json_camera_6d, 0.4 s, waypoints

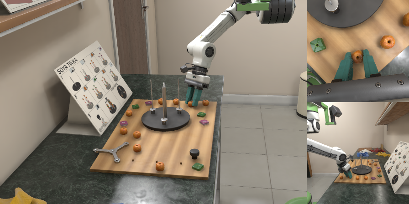R 164 1 1556, -23 96 13, -70 -25 67, 27. Base. Camera 1494, -6 -91 -41
{"arm": {"position": [0.164, 0.001, 1.556], "rotation": [-0.679, -0.066, -0.731, -0.697, -0.255, 0.671], "gripper": 0.027}, "base": [0.000, 0.000, 0.000]}

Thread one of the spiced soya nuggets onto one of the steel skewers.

{"arm": {"position": [0.164, -0.001, 1.555], "rotation": [-0.679, -0.066, -0.731, -0.697, -0.254, 0.671], "gripper": 0.023}, "base": [0.000, 0.000, 0.000]}
